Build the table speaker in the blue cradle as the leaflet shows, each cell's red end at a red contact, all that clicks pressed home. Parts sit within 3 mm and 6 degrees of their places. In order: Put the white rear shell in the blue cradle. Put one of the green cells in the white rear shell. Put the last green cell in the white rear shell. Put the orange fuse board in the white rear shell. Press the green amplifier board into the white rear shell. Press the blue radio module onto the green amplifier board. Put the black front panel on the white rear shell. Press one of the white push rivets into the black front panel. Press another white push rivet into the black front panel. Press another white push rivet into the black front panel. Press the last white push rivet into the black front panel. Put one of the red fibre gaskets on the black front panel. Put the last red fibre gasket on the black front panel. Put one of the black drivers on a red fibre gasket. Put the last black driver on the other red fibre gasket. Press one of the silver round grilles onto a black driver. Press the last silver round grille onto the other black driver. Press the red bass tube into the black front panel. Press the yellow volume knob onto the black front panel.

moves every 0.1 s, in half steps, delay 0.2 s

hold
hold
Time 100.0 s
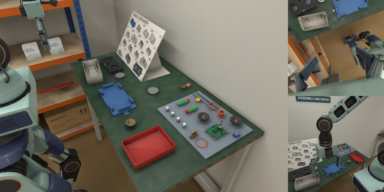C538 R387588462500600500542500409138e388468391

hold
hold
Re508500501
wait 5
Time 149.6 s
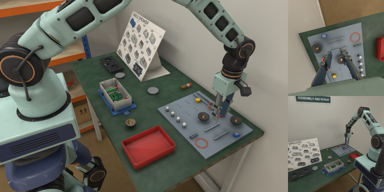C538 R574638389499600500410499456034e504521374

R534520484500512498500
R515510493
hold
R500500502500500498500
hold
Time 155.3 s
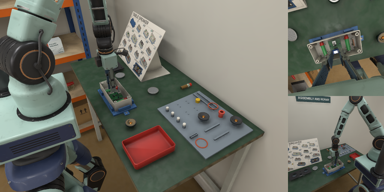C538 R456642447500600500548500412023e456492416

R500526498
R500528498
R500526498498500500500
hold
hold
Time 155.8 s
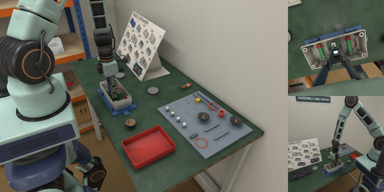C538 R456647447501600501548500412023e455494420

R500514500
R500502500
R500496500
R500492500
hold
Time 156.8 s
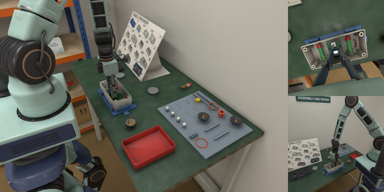C538 R456646447500600500548500412023e455493418

R500506498
R500506498
hold
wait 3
R500502500500500500510
R500502500500500500506
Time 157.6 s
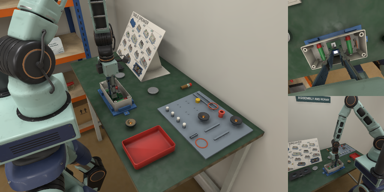C538 R456647447501600500548500412023e455494419

hold
hold
hold
hold
R500490500e508494488
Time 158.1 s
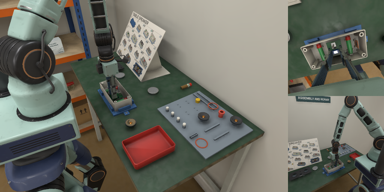C538 R456647447501600500548500412029e455494419

R500474500
R500456500
R500444500
R500446500
R500462500
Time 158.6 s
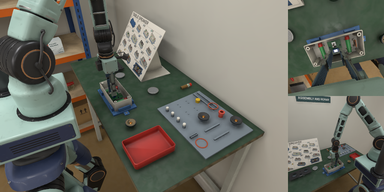C538 R456640447501600500548500412029e456488411

R500480500
R500492500
hold
hold
hold
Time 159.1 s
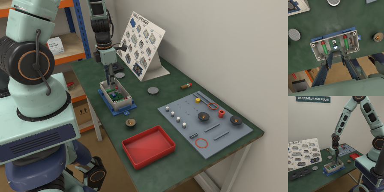C538 R456633447501600500548500412029e455485407

hold
R496490525500488500540
R491484552500474500540
R487486584500456500540
R483494607500444500540
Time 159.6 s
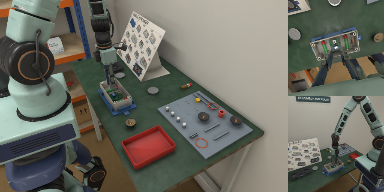C538 R455631450500600500553500415036e456485407

R480502622500438500540
R478508624500436500540
R480510622502436500528e521570561
R480512622502436500500e517576560
R482514621502438500500e507582562
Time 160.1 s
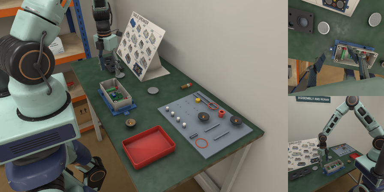C538 R450631480500600499589499455104e462501422

R480516622502438500500
R479518620502438500500
R480522622504438499500
R484526613504442499500
R484530603504448499500
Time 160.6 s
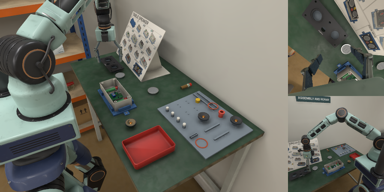C538 R445635513500600498599500513111e459527440

R487530574502462500500
R492526546504476497500
R498516523504490497500
hold
hold
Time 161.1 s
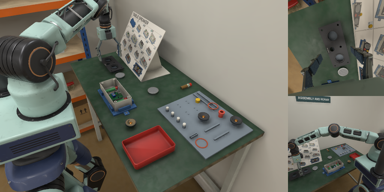C538 R442643533501600499588500548111e447548450

R500498502
hold
hold
hold
R500520500500498502500
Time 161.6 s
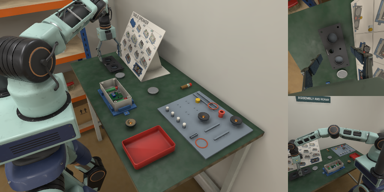C538 R442643534501600500588499548111e447548450

R500538500
R500540500
R500530500
R500516500
hold
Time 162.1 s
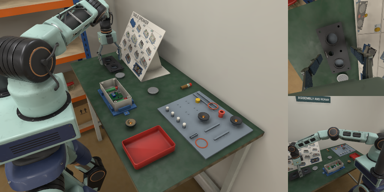C538 R442650534500600500587500549111e446553451

R500500500
hold
R500500500500500500475
hold
hold
hold
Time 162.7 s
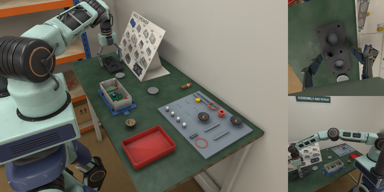C538 R442651534500600500587500549102e446553451

hold
hold
R500498500500500500495
R501480496
R504458489
R512442463e550424475
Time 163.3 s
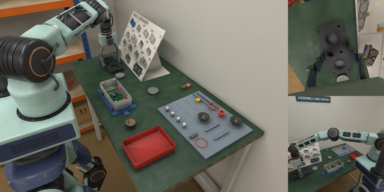C538 R442650534500600500587500549090e447552450

R520440433
R530442407
R534452388
R534466378
R536474375e552416419
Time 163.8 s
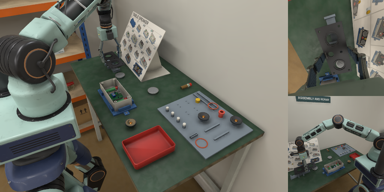C538 R448635514501600501587499549090e463525437

R538478375e544426419
R538482375e535430416
R538486373e527434416
R538490373e519442417
R538496377e514448420
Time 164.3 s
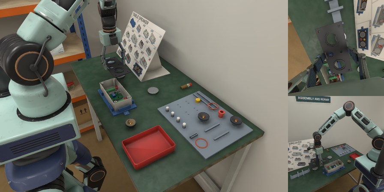C538 R458629480500600501587499549090e474503414

R534500388e510460431
R527506414498502500500
R518510442
R509510470
hold
